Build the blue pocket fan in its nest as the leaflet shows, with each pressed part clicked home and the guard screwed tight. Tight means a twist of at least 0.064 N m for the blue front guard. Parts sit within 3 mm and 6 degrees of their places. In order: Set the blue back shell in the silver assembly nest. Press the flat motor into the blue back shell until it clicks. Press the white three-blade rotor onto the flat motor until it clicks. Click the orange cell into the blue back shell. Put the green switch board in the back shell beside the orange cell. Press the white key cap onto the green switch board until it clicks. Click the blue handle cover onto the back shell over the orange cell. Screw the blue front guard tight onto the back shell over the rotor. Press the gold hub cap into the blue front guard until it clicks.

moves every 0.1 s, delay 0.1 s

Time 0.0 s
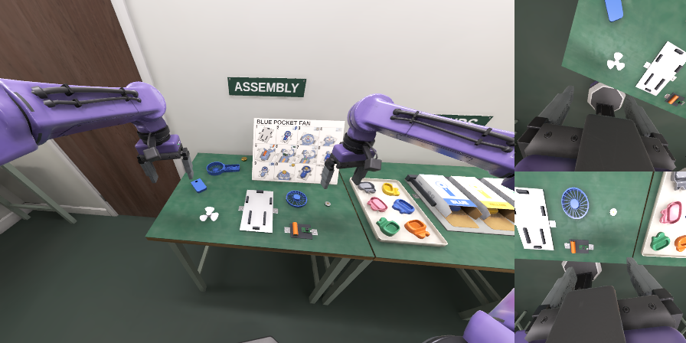C540 R566598347500600500599500515094e615547279 L438593348500600500599500515094e435522265

hold
B505500497
B516500488
B532499475
R501502504 B546498464
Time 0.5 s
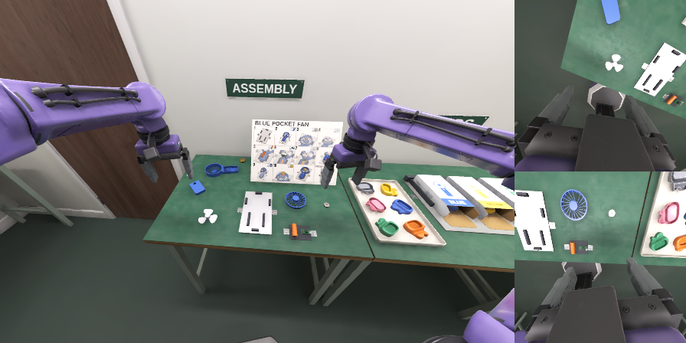C540 R566598347500600501599500515094e615547280 L438592348500600501599500516094e435522265

L502503506 B556498458
B560498456
B558498456
B551498460
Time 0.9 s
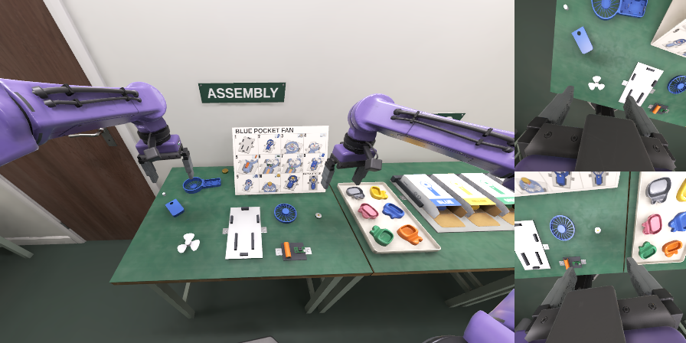C540 R566598346500600500599500515094e615547277 L438593347500600500599500516094e435522260

B539499470
B524499482
R499498497 L498498496
L498498495
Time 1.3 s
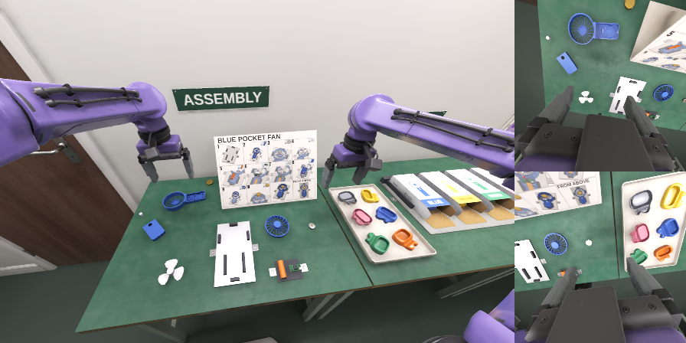C540 R566599346500600499599500515094e615547277 L438593347500600499599500516094e435522263

hold
hold
R500502502
hold
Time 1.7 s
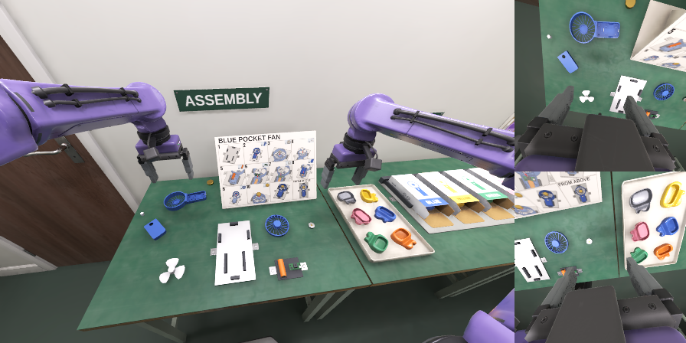C540 R566598347500600500599500515094e615547279 L438593348500600500599500516094e435522266

hold
hold
hold
hold
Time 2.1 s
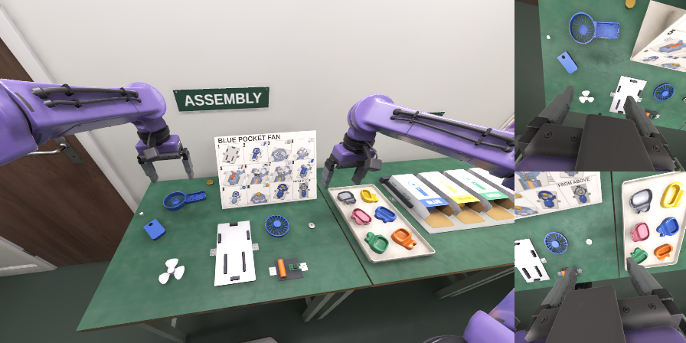C540 R566598347500600500599500515094e615547279 L438593348500600500599500516094e435522265

L500500501
hold
hold
L496511507500510500478
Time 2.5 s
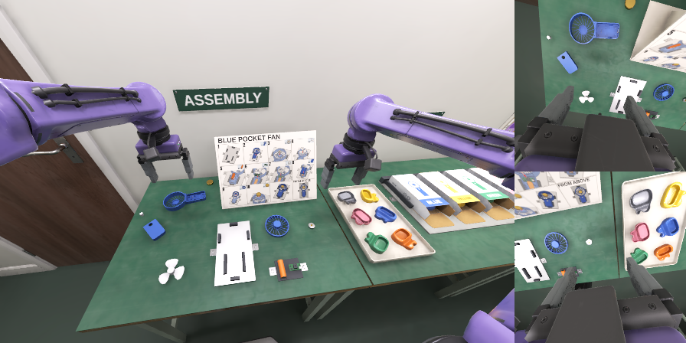C540 R566598346500600500599500515094e615547279 L438593348500600500599500516094e435522265

L493524517500521500500
L488541528500534500500
L484551536500543500500
L481558540500548500500
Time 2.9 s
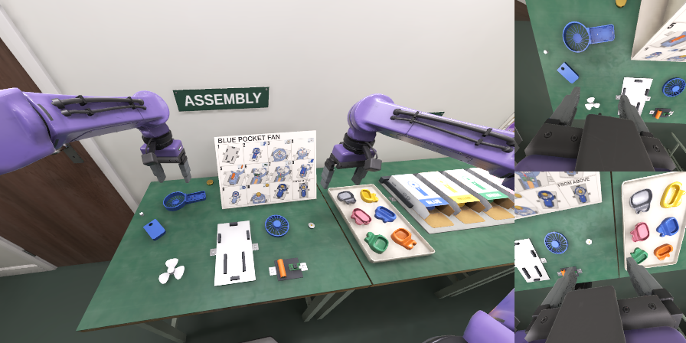C540 R566598346500600500599500515094e615547279 L436600353500600500600500493072e433525270

L481560541500551500500
L481562542501552500500
L481562542501553500500
L482564541501553500500
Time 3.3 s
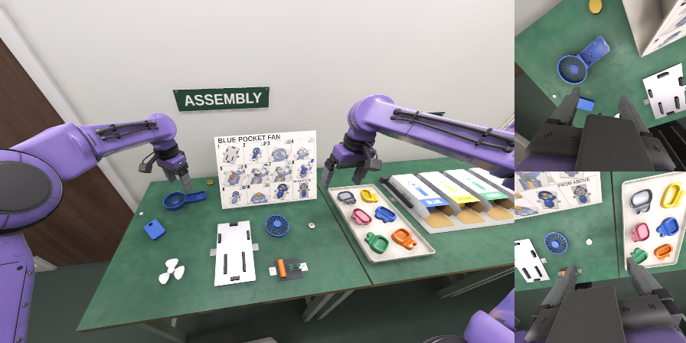C540 R566598346500600500599500515094e615547279 L431618365500600499582499443072e427540283

L483564537501551500500
L486561528501544500500
L490554519501535500500
L495537511501522500500
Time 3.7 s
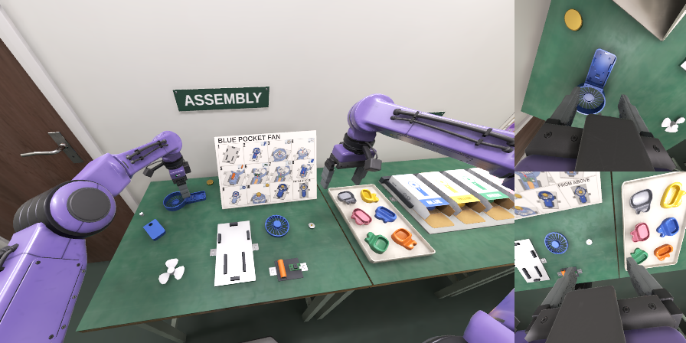C540 R566598346500600500599500515094e615547278 L426638376500600499543499410072e426563293

L498520505
hold
hold
hold
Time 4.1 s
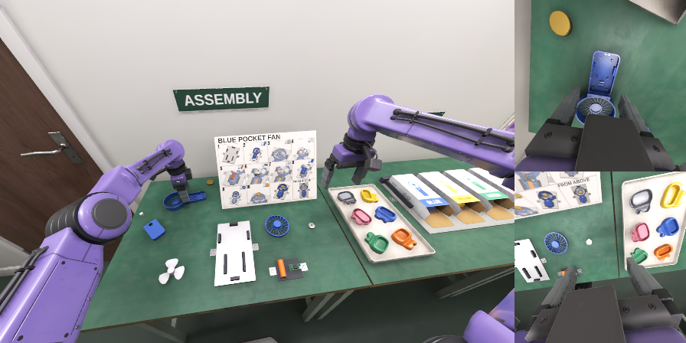C540 R566598346500600500599500515094e615547279 L425645378500600500530499405072e427573296

hold
L500506501
L500513500
L500518500
L499519500
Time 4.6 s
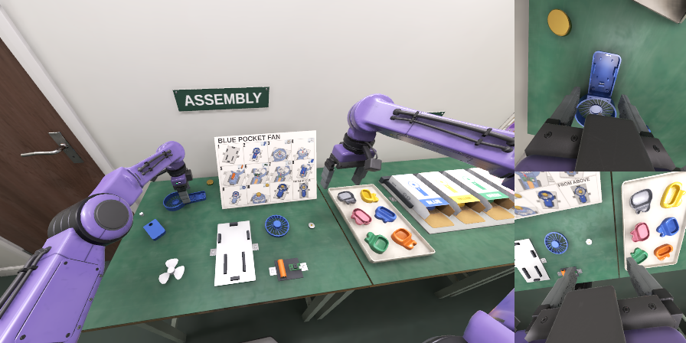C540 R566598346500600500599500515094e615547279 L425647378500600500530500405072e427574296

L499514500
L500509500
hold
hold
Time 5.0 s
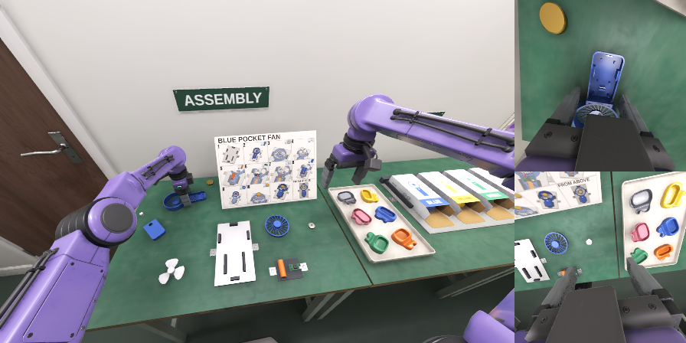C540 R566598346500600500599500515094e615547279 L425651378500600500530500405072e427577296

hold
L500500500500500500472
hold
hold
